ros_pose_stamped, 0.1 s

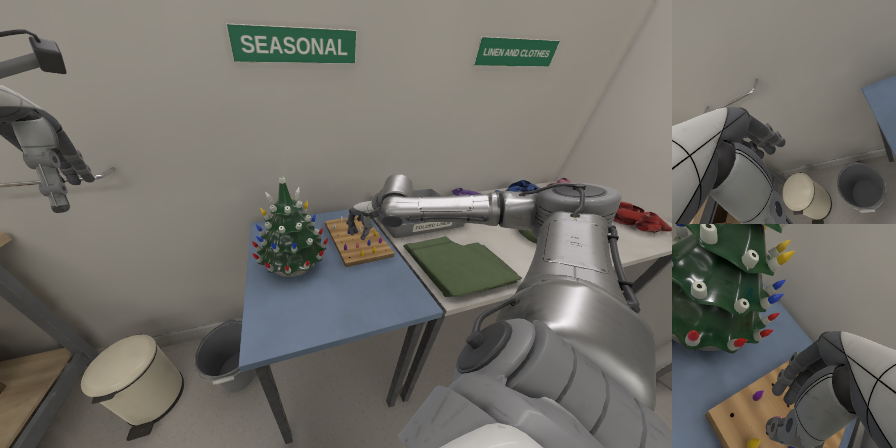R 591 -512 125, 5 -1 -100, 100 8 5, 23, tips 15 31 134, 26 71 135, 7 70 135, -11 43 71. L 628 72 444, 0 0 -100, -100 0 0, 104, tips 9 10 133, 25 -112 135, 6 -113 135, -11 -113 131. Base. Head -37 33. Camera 126 -56 586, 67 -51 -55, -61 -80 0
right_pose: {position: {x: 0.5906, y: -0.5116, z: 0.1247}, orientation: {x: 0.680, y: 0.733, z: 0.014, w: 0.020}}
right_gripper: {position: 0.0234}
right_thumb: {thumb_x: 0.0153, thumb_y: 0.0307, thumb_z: 0.1345}
right_index: {index_x: 0.0256, index_y: 0.0706, index_z: 0.1352}
right_middle: {middle_x: 0.0069, middle_y: 0.0700, middle_z: 0.1354}
right_ring: {ring_x: -0.0109, ring_y: 0.0434, ring_z: 0.0713}
left_pose: {position: {x: 0.6284, y: 0.0720, z: 0.4436}, orientation: {x: 0.707, y: -0.707, z: -0.001, w: 0.000}}
left_gripper: {position: 0.1037}
left_thumb: {thumb_x: 0.0088, thumb_y: 0.0099, thumb_z: 0.1331}
left_index: {index_x: 0.0249, index_y: -0.1125, index_z: 0.1348}
left_middle: {middle_x: 0.0065, middle_y: -0.1126, middle_z: 0.1353}
left_ring: {ring_x: -0.0114, ring_y: -0.1132, ring_z: 0.1313}
base: {forward: 0.0000, left: 0.0000, turn_left: 0.000}
head: {pan: -0.652, tilt: 0.575}

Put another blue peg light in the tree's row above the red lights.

right_pose: {position: {x: 0.5974, y: -0.5410, z: 0.1153}, orientation: {x: 0.735, y: 0.678, z: 0.008, w: 0.012}}
right_gripper: {position: 0.0237}
right_thumb: {thumb_x: 0.0152, thumb_y: 0.0303, thumb_z: 0.1345}
right_index: {index_x: 0.0256, index_y: 0.0707, index_z: 0.1352}
right_middle: {middle_x: 0.0069, middle_y: 0.0700, middle_z: 0.1357}
right_ring: {ring_x: -0.0109, ring_y: 0.0434, ring_z: 0.0714}
left_pose: {position: {x: 0.6284, y: 0.0720, z: 0.4435}, orientation: {x: 0.707, y: -0.707, z: -0.001, w: 0.000}}
base: {forward: 0.0001, left: 0.0000, turn_left: 0.000}
